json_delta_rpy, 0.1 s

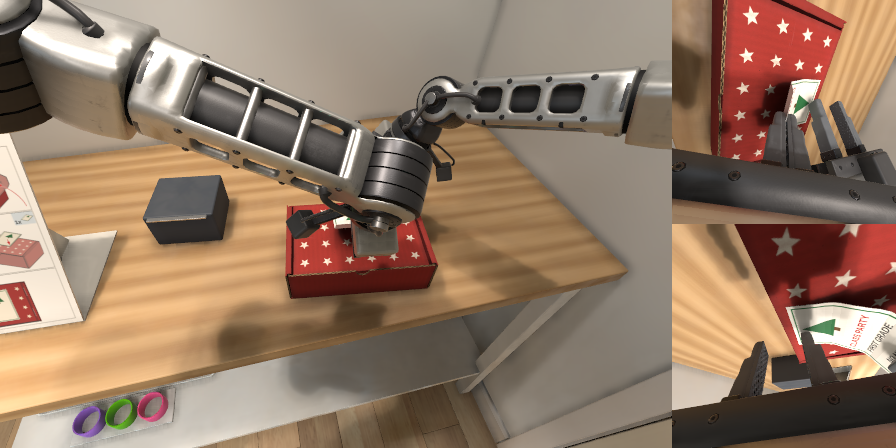R 540 -74 95, 9 57 -82, -100 6 -7, 38. L 438 -72 125, 53 0 -85, 85 0 53, 0. Base. Head -5 48. Camera 119 -7 483, 67 -6 -74, -9 -100 0

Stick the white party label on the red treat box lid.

{"right": {"position": {"x": 0.2, "y": 0.1, "z": -3.3}}, "left": {"position": {"x": -2.2, "y": 0.2, "z": -10.0}}}
